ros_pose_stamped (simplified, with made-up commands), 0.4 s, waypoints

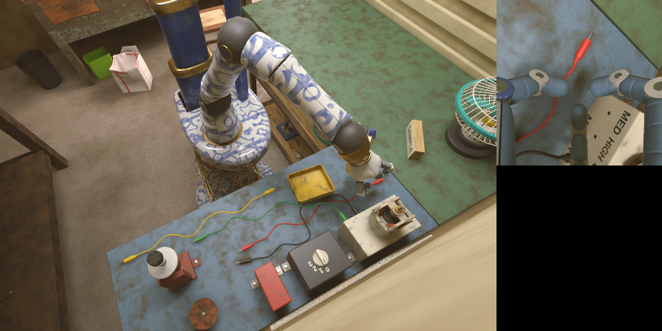R 539 285 60, 20 43 -88, 97 4 24, 26, tips 0 -21 133, 18 10 133, -18 11 133. Base. Camera 713 -155 775, -47 18 -86, 45 89 -7
pose: {position: {x: 0.5388, y: 0.2847, z: 0.0605}, orientation: {x: -0.652, y: -0.717, z: -0.236, w: 0.071}}
gripper: {position: 0.0260}
thumb: {thumb_x: 0.0000, thumb_y: -0.0211, thumb_z: 0.1328}
index: {index_x: 0.0181, index_y: 0.0101, index_z: 0.1329}
middle: {middle_x: -0.0183, middle_y: 0.0105, middle_z: 0.1325}
base: {forward: 0.0000, left: 0.0000, turn_left: 0.000}

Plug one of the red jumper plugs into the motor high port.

pose: {position: {x: 0.5372, y: 0.3031, z: 0.0513}, orientation: {x: -0.581, y: -0.758, z: -0.276, w: 0.109}}
gripper: {position: 0.0261}
thumb: {thumb_x: 0.0000, thumb_y: -0.0214, thumb_z: 0.1327}
index: {index_x: 0.0182, index_y: 0.0101, index_z: 0.1329}
middle: {middle_x: -0.0184, middle_y: 0.0106, middle_z: 0.1325}
base: {forward: 0.0002, left: 0.0000, turn_left: 0.000}
